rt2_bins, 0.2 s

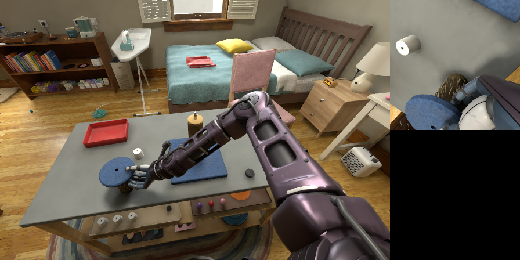R 462 97 898, 42 91 0, 0 0 -100, 21, tips 13 22 104, 17 55 105, 3 55 105, -11 52 103, -23 59 92. Base. Camera 107 -28 1392, 68 -23 -70, -33 -95 -1

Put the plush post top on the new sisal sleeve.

0 128 128 128 128 128 128 212 128 130 128 128 126 128 128 127 128 128 129 129 128 124 128 128 128 128
